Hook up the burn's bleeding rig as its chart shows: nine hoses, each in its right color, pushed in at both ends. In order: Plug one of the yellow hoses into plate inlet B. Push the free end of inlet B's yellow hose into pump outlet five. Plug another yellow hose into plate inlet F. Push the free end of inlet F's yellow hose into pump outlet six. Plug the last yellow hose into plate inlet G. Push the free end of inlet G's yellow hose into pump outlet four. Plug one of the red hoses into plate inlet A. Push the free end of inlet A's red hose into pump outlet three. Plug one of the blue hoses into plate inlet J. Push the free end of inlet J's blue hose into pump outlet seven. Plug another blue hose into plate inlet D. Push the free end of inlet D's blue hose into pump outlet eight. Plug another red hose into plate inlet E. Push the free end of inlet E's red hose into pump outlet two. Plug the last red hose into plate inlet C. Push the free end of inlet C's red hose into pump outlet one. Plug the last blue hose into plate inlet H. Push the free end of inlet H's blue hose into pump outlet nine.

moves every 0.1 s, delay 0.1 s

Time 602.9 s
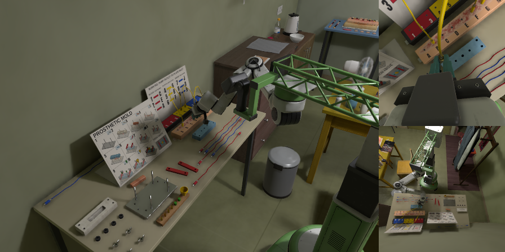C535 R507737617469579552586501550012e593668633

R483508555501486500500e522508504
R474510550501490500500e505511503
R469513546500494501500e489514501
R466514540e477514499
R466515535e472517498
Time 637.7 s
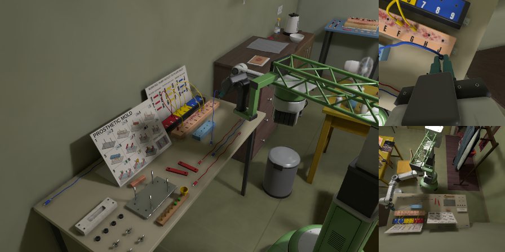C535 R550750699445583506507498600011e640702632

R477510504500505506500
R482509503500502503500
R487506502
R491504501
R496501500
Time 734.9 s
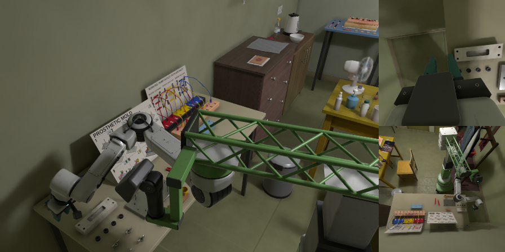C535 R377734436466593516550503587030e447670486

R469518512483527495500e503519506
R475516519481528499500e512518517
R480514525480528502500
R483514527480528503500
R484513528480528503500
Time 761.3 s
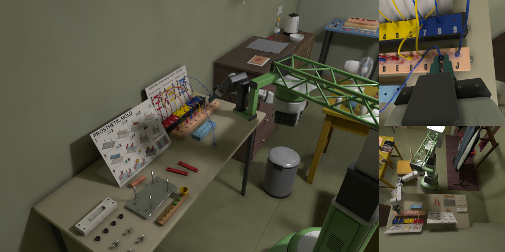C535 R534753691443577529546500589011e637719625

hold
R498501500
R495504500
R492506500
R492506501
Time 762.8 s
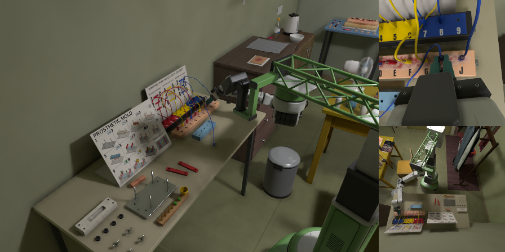C535 R530758691443577529546500589011e634722625

R501499499
R501503499
R501504500
hold
hold
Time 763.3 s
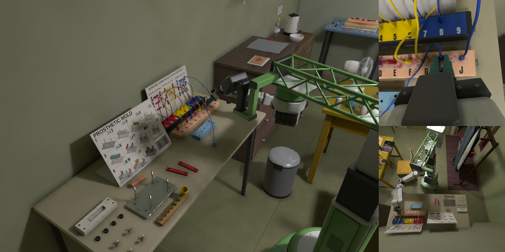C535 R530758691443576530546500589011e634722625

R500509499499500498500e499498501
R500515498498500497500
R500519497497500497500
R500523497496500496500
R500525497
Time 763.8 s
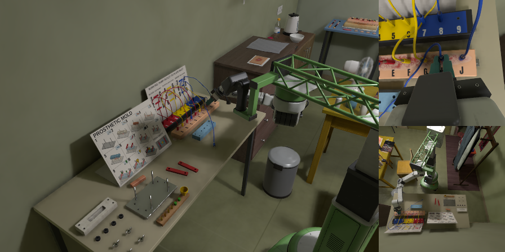C535 R530759691443577530546500589012e634722625

R500526497
R500523497
R500521497
R500515498497500496500
R500509499498500497500
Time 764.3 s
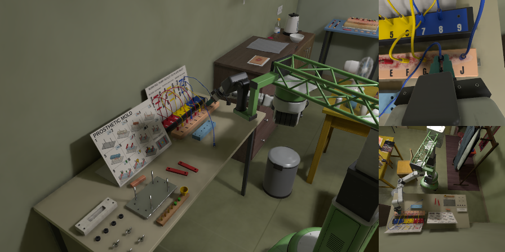C535 R530761691443577529546500589012e633723625

R500502499499500499500
R500497500500500499500
R500496500
R499496500500500500500
hold
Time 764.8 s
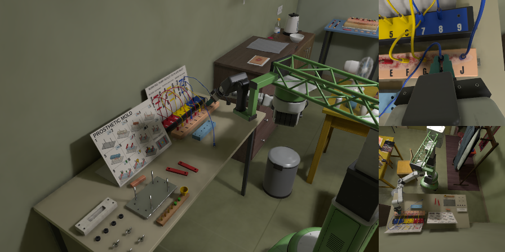C535 R530761691444578529546500589012e633723625

R500496500501500501500
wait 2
R500497500501500501515
hold
R503495499
R508492496
R513491489498502499500e515496498
R514488481496504497500e516493498
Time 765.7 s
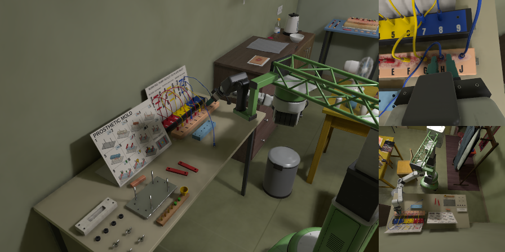C535 R532759690443577530546500589027e635723624

R515484472494508494500e513492499
R514483463491513492500e508489502
R509482454487518489500e497484508
R504482448485521486500e484479513
R499483444483523484500e472475516
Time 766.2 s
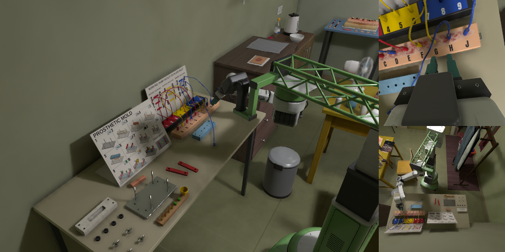C535 R539750674459587528563505578026e640717625

R497485442481525484500e466473516
R496491443479523484500e468466515
R496496444476521486500e472460513
R497503446473519488500e478466509
R497510447471518490500e484486504
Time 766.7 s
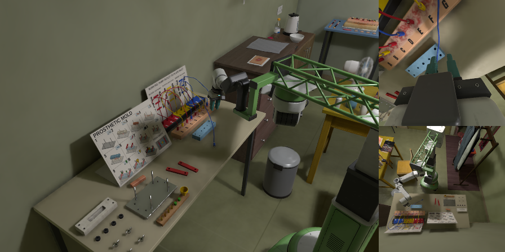C535 R538744644493600504590505543026e626701633

R497517449469516491500e487508500
R497522451468515493500e490524497
R497523452468514494500
R498522455470513495500
R498519463474512496500
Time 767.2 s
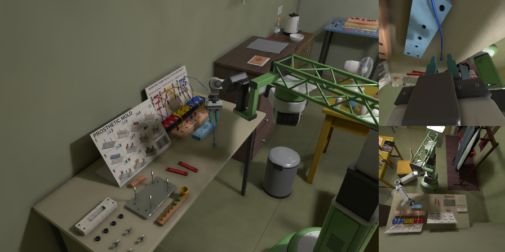C535 R536752619502590456599505514026e620706632

R498515471479510497500
R499510479486507498500
R499507487491504498500
R499503493
hold
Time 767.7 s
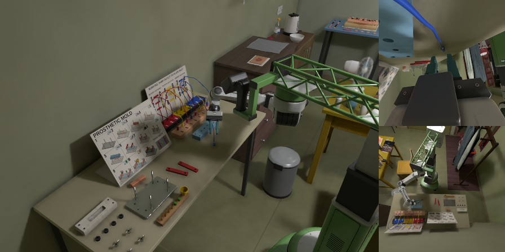C535 R535760602496565424600500494026e622720628

hold
hold
R501502495500499500496
R501505489
R501510482499498501500
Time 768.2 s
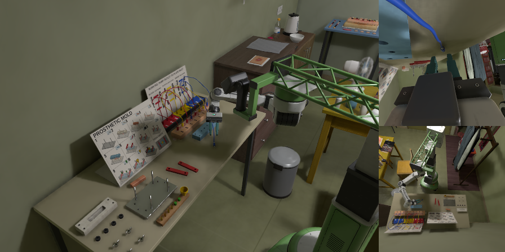C535 R535761600497564424600500495026e621721628

R502513478499497501500
R502515479
R501514485500499500500
R500511491
R500507497
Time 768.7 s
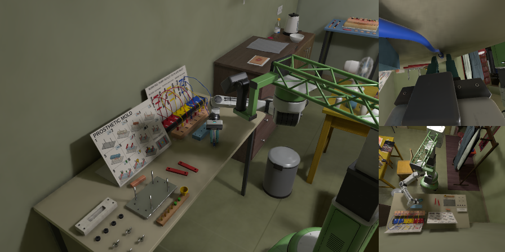C535 R536768591498564423600500498022e622727625

hold
R500501500
R500501500500500500478
hold
hold
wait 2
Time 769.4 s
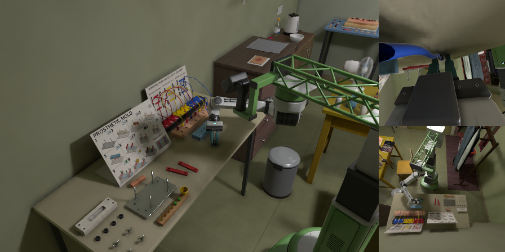C535 R536769590499563423600500499019e622728624

hold
hold
hold
R499497500501500500500
R499493500503500500500
R498487502507500500500e500485507
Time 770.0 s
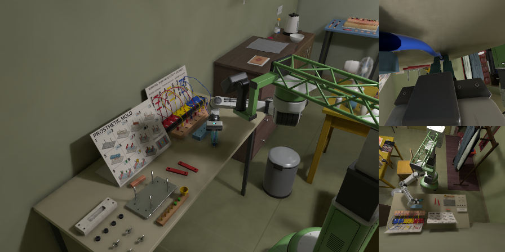C535 R536769590499564423600500499011e622727625

R497483505512499501500e499478510
R495479507517499501500e497472512
R494477508522499501500
R492477509528499501500
R491478510531499501500
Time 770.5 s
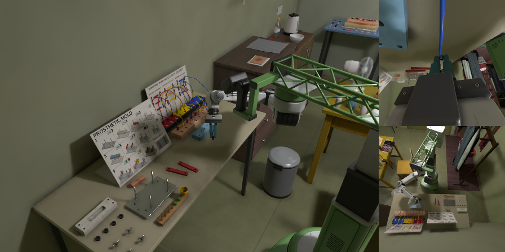C535 R533759594499585447600501500011e620715630

R491478510533498501500
R491479510533498501500
R491480509533499501500
R492481510532499501500
R494482515530497501500
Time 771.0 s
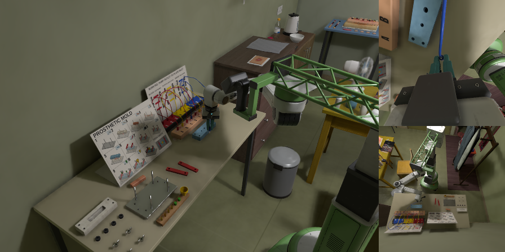C535 R529748599498600506600501504011e608693635

R496484522527495502500e483469498
R500486531524494502500
R504488539520492502500
R507491550515490503500
R509492557512488503500e545490501
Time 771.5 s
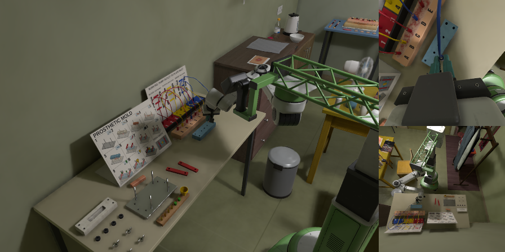C535 R528740616491587548599501517011e603679634

R511493561510486502500e552491499
R511494562509486502500e551494496
R512497563506486502500e552500494
R512499564504485501500e548502492
R512501564503484501500e541500490
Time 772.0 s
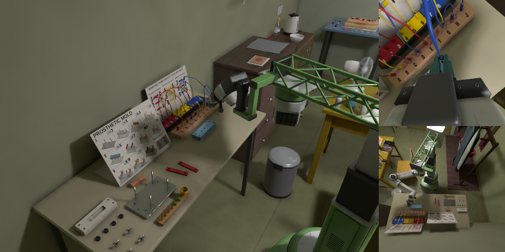C535 R534737649474579556591500541011e629675633

R511503563502484501500e531500491
R507503561500485500500e518500495
R502504559500486500500e504500499
R495508555500489501500e490501503
R487509550500492501500e479501506
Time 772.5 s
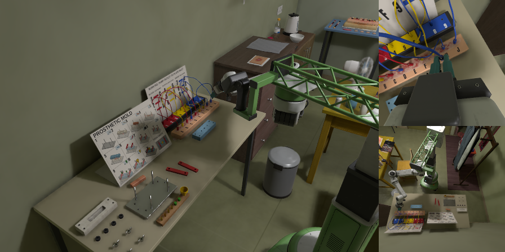C535 R538739679461577550578499563011e642675630

R477510545499495501500
R470512541499497500500
R467514536
R466515532e451515506
R469517528e454517503
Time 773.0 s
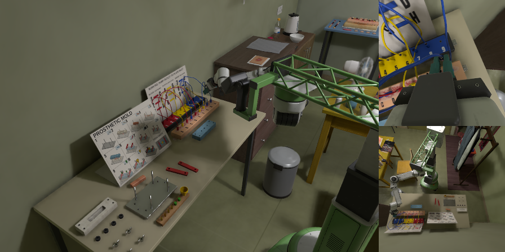C535 R525746706456577545571500570011e624679634

R473517523e458519501
R479515517e465516499
R484513512
R490509507
R493506504
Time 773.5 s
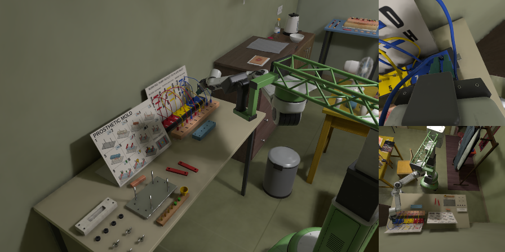C535 R514753716456577546571499570011e603687635

hold
hold
R500500499
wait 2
R501503499
R501505499
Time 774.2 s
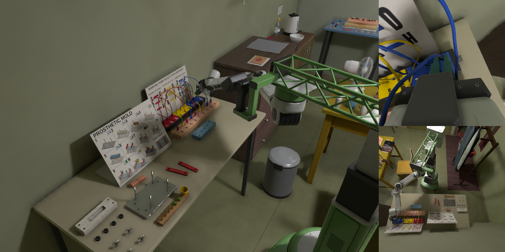C535 R513755717456577546572500570011e600689634

R501507499500500501500
R501508500
R501507500
R500504500
R500503499
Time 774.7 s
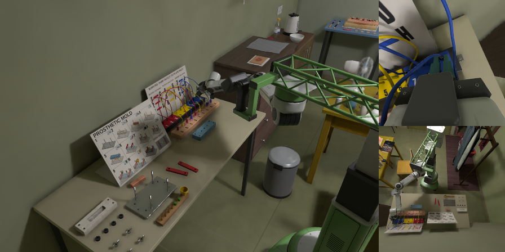C535 R513758717455577546572501570011e601691634

R500503499
hold
hold
R500509498499500499500
R501516497498500498500
R501520496497500497500
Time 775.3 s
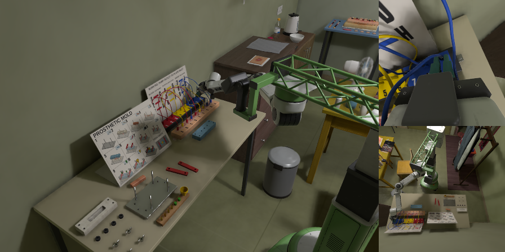C535 R513759717455577546572500570011e601692634

R501524496496500497500
R501526495
R501524495496500497500
hold
hold
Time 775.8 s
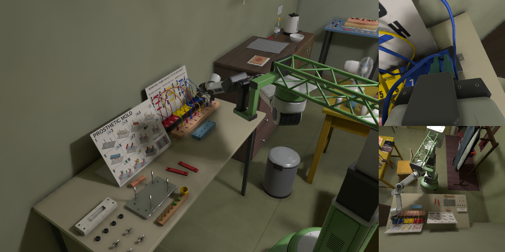C535 R513761717455577546572500570011e600694634

R501516496497500497500e492502499
R500510497498500498500
R500503498499500499500
R499497499500500500500
R499496500
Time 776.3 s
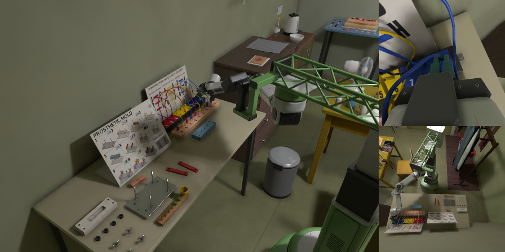C535 R513762717455577546572500570011e600693634

hold
hold
R499497500500500500515
R500497499
R502494497
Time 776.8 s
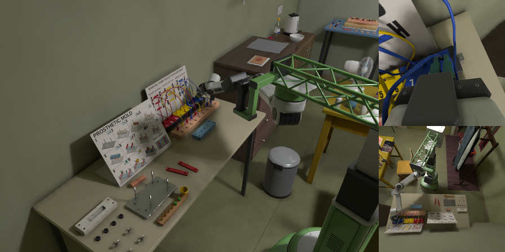C535 R513762717456577545572500570011e600693634

R506490493
R513487488
R518480482e534479503
R522469477e540470501
R527463472e545468498
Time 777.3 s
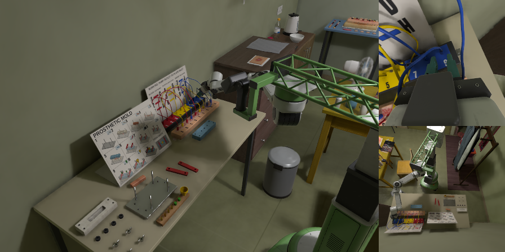C535 R518755712456577546572500570026e610687635

R531460468500500500500e549468494
R534462465e548467490
R535469464e548470486
R536476464e545476484
R533486468e540484484
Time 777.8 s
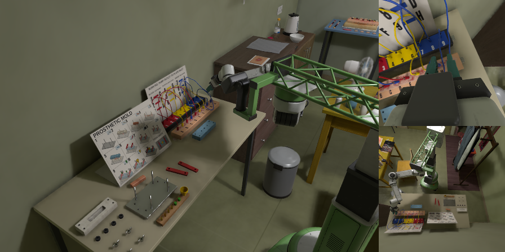C535 R535735695456577546572500569026e636670631

R528494473e532490486
R520498481
R513500488
R507501494
hold
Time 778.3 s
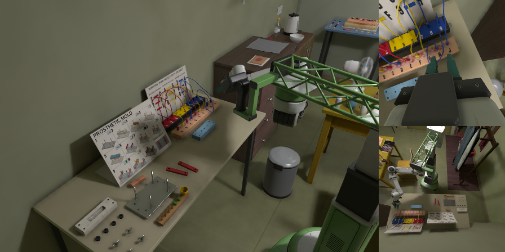C535 R548731682456577546572500570026e651665624

hold
hold
hold
hold
hold
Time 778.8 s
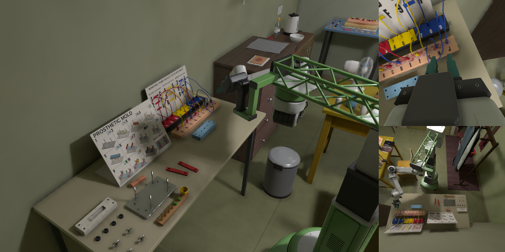C535 R548731682456577546572500570026e652665624

hold
hold
hold
hold
hold
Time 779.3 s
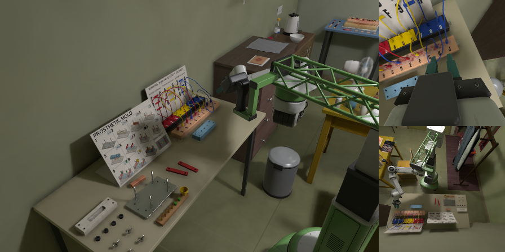C535 R548731682456577546572500570026e652665624

done
